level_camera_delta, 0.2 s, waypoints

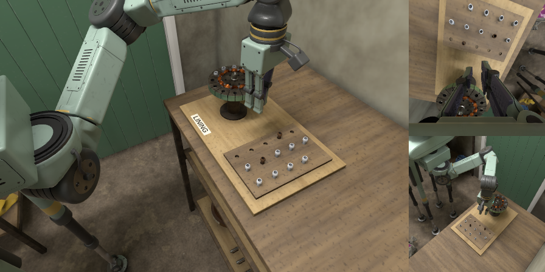R 101 358 442, -1 100 0, -74 0 -67, 18. Base. Camera 501, -4 73 69, 100 6 0

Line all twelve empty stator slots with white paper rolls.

R522525464499492499500 B500500500
